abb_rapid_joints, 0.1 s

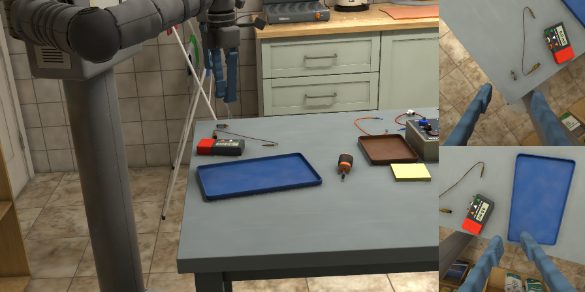R joints 89 38 -81 110 134 -122 67, 481 -141 192, 0 -1 -100, 73 -68 1, 29. L joints 91 48 -82 139 -124 109 -149, 358 137 196, 11 -10 -99, -42 -91 5, 66. Camera 948 -1317 582, -36 85 -38, 93 36 -7
T_ROB_R: MoveAbsJ [88.6,37.9,-80.8,109.7,133.7,-122.1,66.7], vmax, fine, tool0;
T_ROB_R: g_MoveTo 28.6;
T_ROB_L: MoveAbsJ [91.4,48.3,-81.7,138.9,-123.6,109.1,-148.7], vmax, fine, tool0;
T_ROB_L: g_MoveTo 65.7;

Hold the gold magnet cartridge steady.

T_ROB_R: MoveAbsJ [83.2,32.0,-79.5,114.0,129.3,-122.0,57.1], vmax, fine, tool0;
T_ROB_R: g_MoveTo 25.6;
T_ROB_L: MoveAbsJ [87.0,48.5,-85.2,142.5,-129.9,102.2,-152.3], vmax, fine, tool0;
T_ROB_L: g_MoveTo 25.7;
